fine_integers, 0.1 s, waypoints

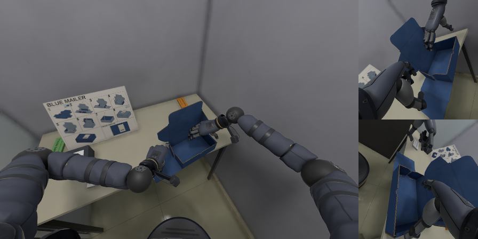R 542 -106 122, 17 2 -98, -9 100 1, 96, tips 15 -26 115, 21 119 115, 4 120 117, -13 121 113, -28 116 94. L 403 85 144, 25 -5 -97, -95 18 -26, 31, tips 16 -15 108, 16 -79 108, 6 -44 74, -10 -40 66, -21 -39 60. Base. Camera 130 4 703, 69 4 -73, 5 -100 0
54211,-10572,12241,-1290,29641,224,9600,1517,-2588,11490,2088,11948,11547,376,12045,11702,-1275,12059,11319,-2798,11569,9360,40329,8522,14377,-18902,22776,-2954,3138,1590,-1473,10794,1568,-7872,10838,607,-4351,7419,-982,-3992,6633,-2146,-3856,5962,0,0,0

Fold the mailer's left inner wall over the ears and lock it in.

54819,-9108,7837,-1295,29642,225,9600,1508,-2697,11503,2088,11777,11648,374,11957,11684,-1279,12063,11319,-2837,11664,9263,40328,8507,14365,-18986,22872,-2907,3237,1512,-1428,10839,1563,-7943,10925,608,-4366,7332,-993,-4007,6580,-2058,-3939,5914,-69,-1,-3
